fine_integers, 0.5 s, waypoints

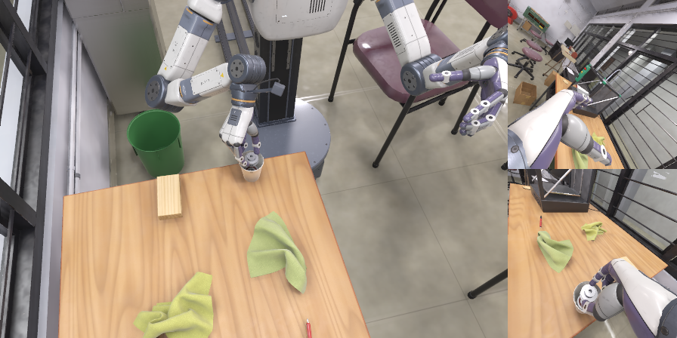R 483 -231 842, 27 24 -93, 66 -75 0, 19, tips 15 23 124, 15 68 125, 6 46 63, -10 42 56, -22 42 51. L 636 122 1144, 4 -99 -10, -100 -3 -7, 96, tips 15 12 123, 21 -106 124, 4 -106 125, -13 -107 122, -28 -104 102. Base. Camera 1059 -343 1712, -52 11 -85, 21 98 -1
48287,-23083,84184,-27719,-10506,-5216,1872,1549,2317,12418,1550,6825,12530,644,4553,6269,-1039,4234,5620,-2198,4213,5105,63552,12203,114351,12759,-13192,12367,9600,1501,1198,12309,2112,-10564,12424,397,-10618,12530,-1257,-10691,12154,-2814,-10437,10222,0,0,0

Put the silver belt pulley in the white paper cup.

48280,-23102,84181,-27727,-10496,-5216,4636,1499,134,12418,1546,9168,12529,644,4403,6869,-1039,4184,5970,-2148,4063,5405,63551,12207,114350,12759,-13190,12369,9600,1501,1195,12310,2112,-10563,12425,397,-10616,12531,-1257,-10692,12153,-2815,-10436,10223,-13,0,0
